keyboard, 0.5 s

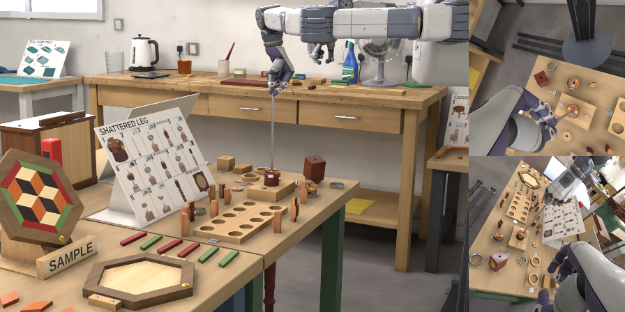R 307 217 2284, 0 100 0, -72 0 -69, 16, tips 17 25 106, 17 69 108, 7 43 74, -10 40 66, -22 39 60. L 120 268 2007, -39 90 -21, -79 -44 -43, 0, tips 16 -40 124, 23 -53 125, 6 -51 124, -10 -43 56, -22 -42 51. Base. Camera 587, 0 23 97, 100 0 0

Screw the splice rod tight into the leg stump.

L> f1 e59
